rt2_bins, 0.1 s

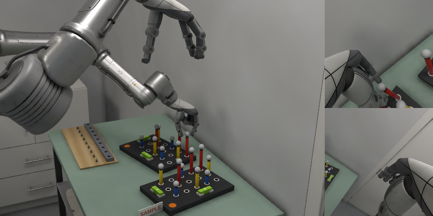R 538 -427 564, 0 0 -100, 100 0 0, 104, tips 9 -10 133, 25 112 135, 7 113 135, -11 113 131. L 831 61 119, 0 0 -100, -100 9 0, 15, tips 15 -29 134, 17 -74 135, 7 -48 71, -11 -45 63. Base. Camera 148 -1282 792, 37 86 -36, 92 -40 0

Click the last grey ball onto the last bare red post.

0 128 128 128 128 128 128 0 128 128 128 128 128 128 128 128 128 128 128 128 128 128 129 128 128 128 213 128 128 128 128 128 128 128 128 130 128 128 130 128 128 128
